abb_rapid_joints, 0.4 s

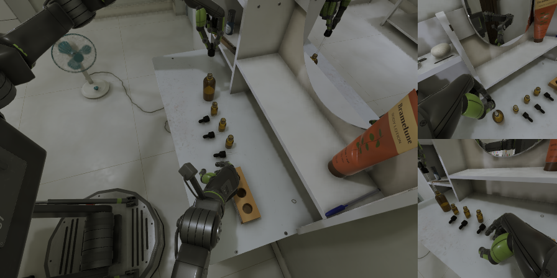R joints 71 32 -83 100 -118 37 -110, 499 55 55, -19 64 -74, 96 29 0, 17, tips 15 24 124, 15 69 125, 6 43 74, -10 40 66, -22 39 60. L joints 83 67 -58 84 93 -72 18, 551 369 222, 1 -35 -94, -100 6 -3, 0, tips 15 -40 123, 16 -55 125, 6 -45 63, -10 -42 56, -22 -42 51. Torso joints 279. Base. Camera 428 -161 594, 13 50 -86, 98 -19 4
T_ROB_R: MoveAbsJ [71.1,32.4,-82.9,100.0,-117.6,36.7,-109.7], vmax, fine, tool0;
T_ROB_R: g_MoveTo 17.3;
T_ROB_R: Set_thumb [14.7,23.9,124.2];
T_ROB_R: Set_index [15.2,68.8,125.0];
T_ROB_R: Set_middle [6.4,43.5,74.3];
T_ROB_R: Set_ring [-9.9,40.3,66.3];
T_ROB_R: Set_little [-21.6,39.2,60.1];
T_ROB_L: MoveAbsJ [82.6,67.0,-58.3,83.5,93.4,-71.8,18.0], vmax, fine, tool0;
T_ROB_L: g_MoveTo 0.0;
T_ROB_L: Set_thumb [15.3,-39.9,123.2];
T_ROB_L: Set_index [16.5,-55.1,124.6];
T_ROB_L: Set_middle [6.4,-44.9,63.0];
T_ROB_L: Set_ring [-9.7,-42.4,56.0];
T_ROB_L: Set_little [-21.9,-42.3,51.0];
Set_torso [278.6];
Set_base [0.0,0.0,0.0];

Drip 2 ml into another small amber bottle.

T_ROB_R: Set_thumb [14.8,23.7,124.2];
T_ROB_R: Set_index [15.1,69.1,125.0];
T_ROB_R: Set_middle [6.4,43.5,74.4];
T_ROB_R: Set_ring [-9.9,40.3,66.4];
T_ROB_R: Set_little [-21.4,39.2,60.1];
T_ROB_L: MoveAbsJ [82.3,67.1,-58.3,83.6,93.4,-71.5,17.9], vmax, fine, tool0;
T_ROB_L: Set_thumb [16.3,-50.7,118.9];
T_ROB_L: Set_index [18.0,-44.4,120.0];
T_ROB_L: Set_middle [6.4,-45.0,63.0];
T_ROB_L: Set_ring [-10.1,-41.8,56.5];
T_ROB_L: Set_little [-21.4,-41.9,51.2];
Set_base [0.0,0.1,0.0];
